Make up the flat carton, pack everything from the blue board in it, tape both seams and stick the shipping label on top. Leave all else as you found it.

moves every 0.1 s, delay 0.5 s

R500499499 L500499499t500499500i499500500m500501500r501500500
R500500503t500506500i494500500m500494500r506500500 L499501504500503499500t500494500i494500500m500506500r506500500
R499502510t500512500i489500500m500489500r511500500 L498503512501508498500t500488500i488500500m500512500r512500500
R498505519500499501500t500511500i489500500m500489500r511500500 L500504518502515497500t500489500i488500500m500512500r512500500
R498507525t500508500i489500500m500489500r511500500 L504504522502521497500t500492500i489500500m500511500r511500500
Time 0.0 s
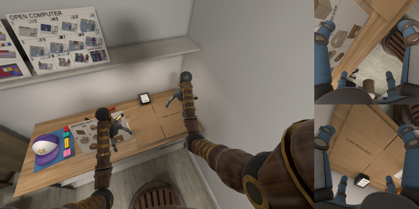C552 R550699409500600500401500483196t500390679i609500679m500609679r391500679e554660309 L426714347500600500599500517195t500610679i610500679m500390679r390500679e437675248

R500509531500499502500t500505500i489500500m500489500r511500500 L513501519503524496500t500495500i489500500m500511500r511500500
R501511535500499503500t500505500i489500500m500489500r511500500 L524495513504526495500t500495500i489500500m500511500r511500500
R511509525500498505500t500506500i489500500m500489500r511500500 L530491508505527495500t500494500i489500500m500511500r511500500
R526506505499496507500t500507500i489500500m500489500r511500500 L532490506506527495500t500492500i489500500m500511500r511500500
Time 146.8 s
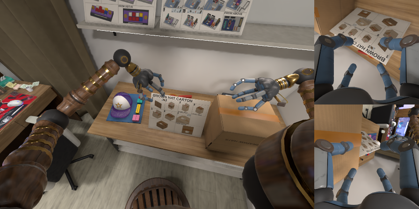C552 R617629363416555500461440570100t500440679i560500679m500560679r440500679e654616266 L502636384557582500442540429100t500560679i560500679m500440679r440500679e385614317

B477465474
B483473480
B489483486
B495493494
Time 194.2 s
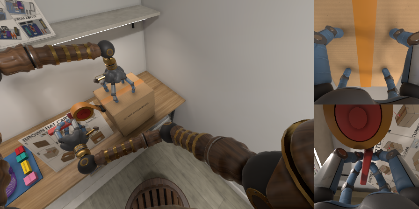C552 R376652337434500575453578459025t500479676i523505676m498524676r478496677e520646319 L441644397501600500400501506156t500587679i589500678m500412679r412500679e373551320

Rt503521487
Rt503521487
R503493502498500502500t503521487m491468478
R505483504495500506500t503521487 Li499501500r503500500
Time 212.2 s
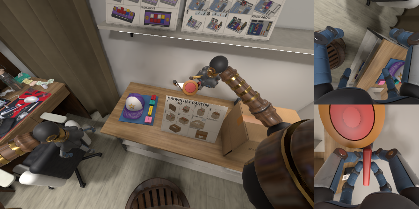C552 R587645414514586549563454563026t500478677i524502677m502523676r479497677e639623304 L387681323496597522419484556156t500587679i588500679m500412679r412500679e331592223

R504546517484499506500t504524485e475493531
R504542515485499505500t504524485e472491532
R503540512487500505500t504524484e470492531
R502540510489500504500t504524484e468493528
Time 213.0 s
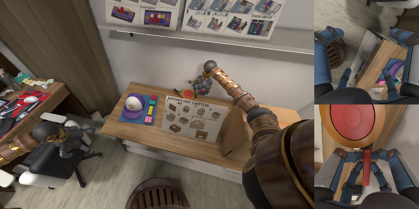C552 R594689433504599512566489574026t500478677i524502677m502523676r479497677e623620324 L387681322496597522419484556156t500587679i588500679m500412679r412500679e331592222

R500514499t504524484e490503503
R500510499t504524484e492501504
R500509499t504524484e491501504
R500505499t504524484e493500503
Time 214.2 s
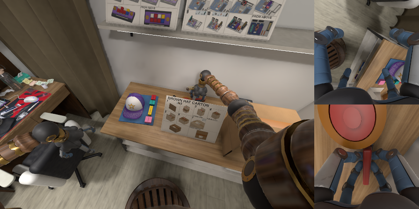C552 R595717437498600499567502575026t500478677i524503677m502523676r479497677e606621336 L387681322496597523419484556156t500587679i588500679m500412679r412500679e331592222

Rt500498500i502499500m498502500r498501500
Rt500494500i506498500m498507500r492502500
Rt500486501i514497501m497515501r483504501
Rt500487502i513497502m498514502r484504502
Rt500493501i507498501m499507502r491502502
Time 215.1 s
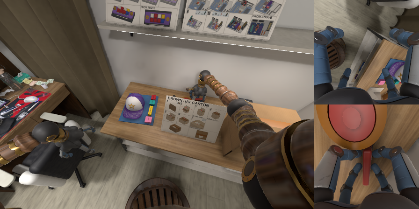C552 R595717436499600499567502575050t500465678i535502678m501535677r466499677e605621336 L387681322496597522419484556156t500587679i588500679m500412679r412500679e331592222

R500468499t500501500
R501463499e511486501
R501464499
R501477498
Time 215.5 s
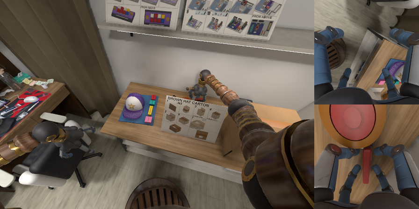C552 R595715436499600499567501575059t500461679i539500678m500539679r461500679e606621336 L387681322496597522419484556156t500587679i588500679m500412679r412500679e331592222

hold
hold
hold
hold
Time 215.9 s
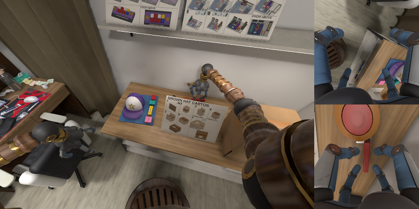C552 R595701437499600499567501575058t500461679i539500678m500539679r461500679e612618334 L387681322496597522419484556156t500587679i588500679m500412679r412500679e331592222

hold
R499499499
hold
hold
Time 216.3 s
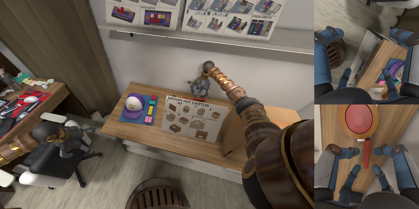C552 R595698436499600499567501575058t500462679i539500678m500539679r461500679e613616334 L387681322496597522419484556156t500587679i588500679m500412679r412500679e331592222

hold
R499488494504500499500t500494500i505500500m500506500r495500500 L509497503500497498500t500495500i494500500m500505500r506500500
R497477488509500498500t500488500i511500500m500511500r489500500 L518494507500494496500t500489500i489500500m500511500r511500500
R498468484512500497500t500484500i516500500m500516500r484500500e529509472 L524492510499492495500t500489500i488500500m500512500r512500500
R497464482513500497500t500485500i516500500m500516500r484500500e527508472 L527491513499491495500t500493500i488500500m500512500r512500500
R495460481514500497500e524508471 L532491515498490493500t500496500i488500500m500512500r512500500
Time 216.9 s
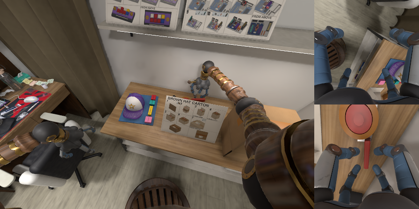C552 R594698436499600499567502575058t500462679i539500678m500539679r461500679e613616335 L387681322496597523419484556156t500587679i588500679m500412679r412500679e331592222

R494456479515500496500e522508470 L536490518498488492500t500496500i488500500m500512500r512500500
R492452476515500496500e520506472 L540489520498487492500t500494500i489500500m500512500r511500500
R489451472514500496500e517505475 L543487520497486491500t500491500i495500500m500505500r505500500
R485452468512500497500e514502481 L545487521497485491500t500488500i496500500m500504500r504500500
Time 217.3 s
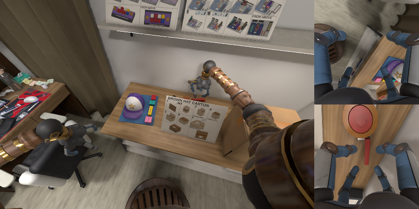C552 R593689433503599510566490574079t500450679i549500678m500549679r451500679e622620325 L394679325499598522414489549137t500578679i578500679m500422679r422500679e332596227

R482453466509500498500e510499487 L545487522496485491500t500496500i493500499m500507499r507500499
R481455464507500498500e507496494 L545487522496485491500i499500500m500501500r501500500
R481456463506499498500e506494497 L545487521496485491500t500499500i499500500m500501500r501500500
R486459462503495497500e509490498 L545487521496486491500t500489498i489500498m500511498r511500498
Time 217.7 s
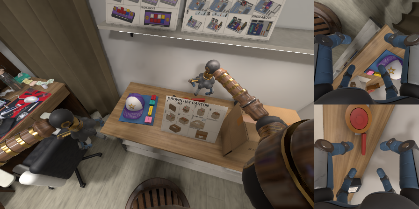C552 R591669425509594533565469569099t500441679i559500678m500559679r441500679e633624311 L410675333507598519406500533116t500572679i564500679m500436679r436500679e335605242

R502466461497487495500e518482491 L545486522495486491500t500497500i501500500m500499500r499500500
R518477463491478494500e526477480 L545487521495485491500t500500501
R532489468487472494500e529475472 L545487521495485491500t500503501i506500501
R537499472486469495500e527477469 L545487520494486491500
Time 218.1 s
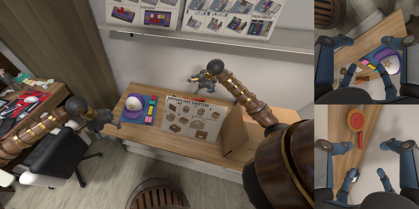C552 R583648411513587548563456563100t500441679i559500678m500560679r440500679e638624303 L430669343516598515402515509102t500564679i558500678m500442679r442500678e343614261

R538506476486469496500e524481468 L545487521493486492500
R536509477487468497500 L544487522493485492500
R534512478488467499500 L543487522493485492500e530502532
R533511477489467501500 L543487520493486492500e529500530
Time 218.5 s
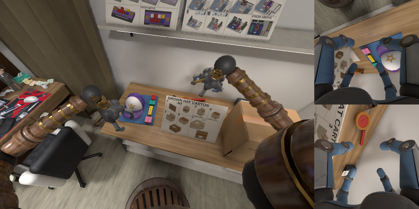C552 R583634394509587548547453575100t500440679i560500678m500560679r440500679e646617297 L451663352526596511405527485097t500559679i557500678m500443678r443500678e355620279

R534505476491467502500 L544486521493486492500e531500528
R535498476492468503500 L543487520493487492500e531500526
R534490477493470504500 L539488518493488493500e529499523
R530486479495473504500 L533490516494489494500e525499519
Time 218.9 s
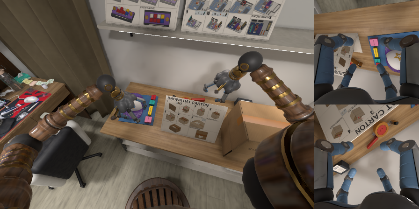C552 R598636383496595532502468595100t500440679i560500678m500560679r440500679e656609282 L471657362535593507415535460100t500560679i559500679m500440679r440500679e368623295

R523487483497479503500e509475494 L524492512496492495500
R515491488497486502500e509473496 L515494508497495496500
R507494494498493501500e504485502 L506496503
Re501496503 L500499500501499499500
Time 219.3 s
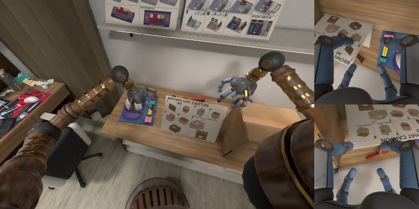C552 R612639372482598512455481587100t500440679i560500678m500560679r440500679e661604271 L491652371544590503430536439100t500560679i559500679m500440679r440500679e382622309

R498499499500500500500
hold
hold
hold
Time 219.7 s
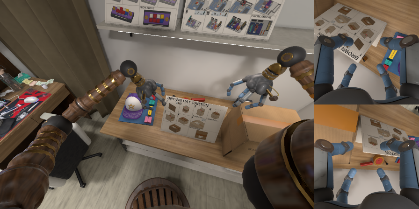C552 R623635364474597500430482569100t500440679i560500678m500560679r440500679e664594266 L503648376549587501441534427100t500560679i559500679m500440679r440500679e390621315

L498499498
L497499498
hold
hold
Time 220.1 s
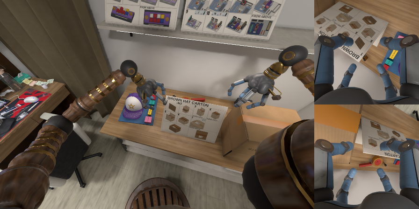C552 R623634364474597499429481568100t500440679i560500678m500560679r440500679e665593266 L504648377550587502442535427100t500560679i559500679m500440679r440500679e390621315

hold
B499499499
B496494495
B489485488
B481475480
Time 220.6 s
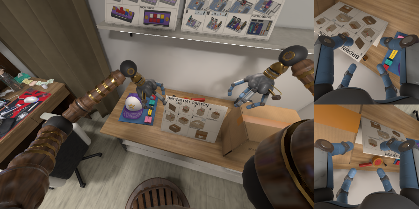C552 R623634364474597499429482568100t500440679i560500678m500560679r440500679e665593266 L503648377550587502442535427100t500560679i559500679m500440679r440500679e390622315

B475466473
B469459467
B465455463
B463452460
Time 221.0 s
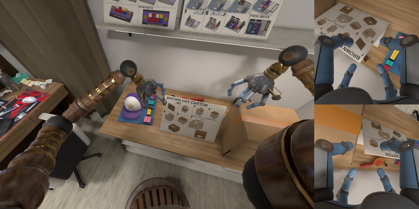C552 R624634364474597499429482568100t500440679i560500678m500560679r440500679e665593267 L504648376550586502442536427100t500560679i559500679m500440679r440500679e390622314

B463452459
B464453461
R497498499 B467457464
B471462468
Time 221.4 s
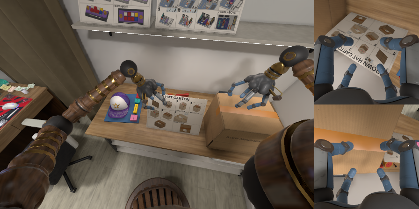C552 R624634363474597499429482568100t500440679i560500678m500560679r440500679e662593269 L504648376550587502442536427100t500560679i559500679m500440679r440500679e386622314

B476469474
B483478482
B491488490
hold
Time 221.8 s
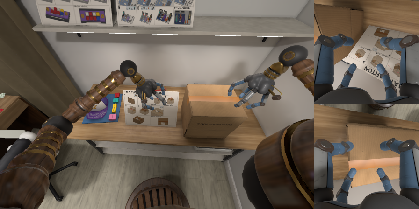C552 R623634364474596499429481568100t500440679i560500678m500560679r440500679e661593270 L503648377550587502441535427100t500560679i559500679m500440679r440500679e385622315

hold
hold
hold
hold
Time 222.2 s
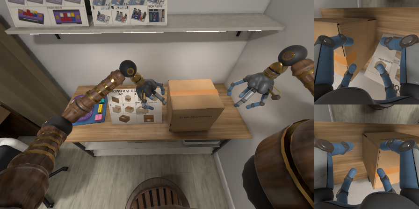C552 R622634365473596499429481568100t500440679i560500678m500560679r440500679e662593269 L502648377549587502441535427100t500560679i559500679m500440679r440500679e387622315

hold
hold
hold
hold
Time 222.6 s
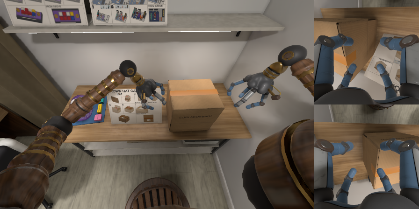C552 R623634364474597499429482568100t500440679i560500678m500560679r440500679e666593266 L503648377550587502442535427100t500560679i559500679m500440679r440500679e391622314

hold
R499507506500500506500 L503504501500500495500
R498517515500500512500 L507510505501500490500
R496527524499500518500 L510517509501500486500
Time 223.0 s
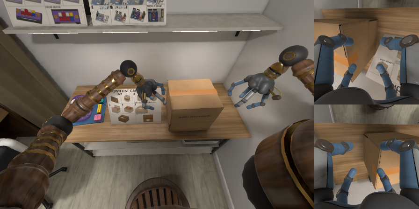C552 R623634364474596499429481568100t500440679i560500678m500560679r440500679e664593266 L503648377550587502441535427100t500560679i559500679m500440679r440500679e390622315

R494533530499501522500 L511521511501500482500
R493537534499501525500e479534531 L512526510501500482500
R493538533499501525500e477530534 L510528507501500484500
R494538525500501521500e478527529 L507525502501500488500
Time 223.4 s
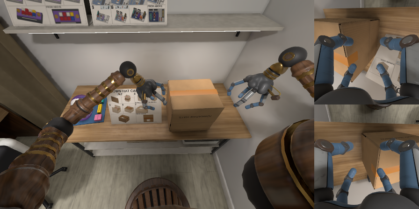C552 R623637367468595499430477568100t500440679i560500678m500560679r440500679e664594267 L505649378554584502443538427100t500560679i559500679m500440679r440500679e391623314

R494537515500501516500e480523522 L504519499501499493500
R494528505500501511500 L504511498501499496500
R495518500501501506500 L505507498501500497500
R494509498501500504500 L506504498501500497500
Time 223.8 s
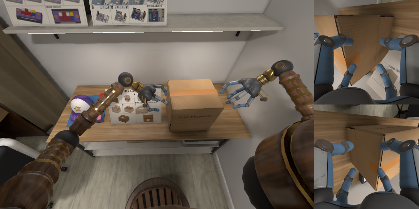C552 R620651380437578497442456569100t500440679i560500678m500560679r440500679e657609277 L511659382573568502454551427100t500560679i559500679m500440679r440500679e394637304

R492504498500500503500 L506501499500500497500
R493502499i501500501 L504500499500500498500
R494502499500500500500 Li502498501
Lm502497501
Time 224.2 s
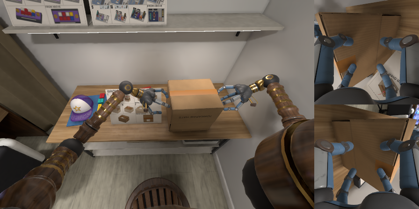C552 R617665386421561497455444569100t500440679i560500678m500560679r440500679e649619286 L513666383580560503460556428100t500560679i559500679m500440679r440500679e397645297

Ri504502502m502503502 Li503497501
R494499498 L502499498500500500500m503496501
R488494498500500502500i505502502m502504502 L497495498500500497500i504496502
R480490498500500507500i506503502m503505502 L492490498500500492500m504496502
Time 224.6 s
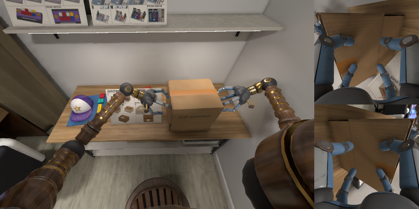C552 R616667387418557497458442569098t500440679i558499678m499558678r440500679e647622287 L515667383582557503462558428098t500560679i558502678m498442678r440500679e399647296

R476491497499499514500 L491491497501500486500m504495502
R476495497499499519500i508504501m505507501e485515510 L494495496501500481500i507495502m505495502e510518479
R480499498499500522500i508504501m505508501e483515513 L502499497501500478500i507495502m505494501e516518481
R484499499499500522500i509504501 L509500498501500478500i508495502
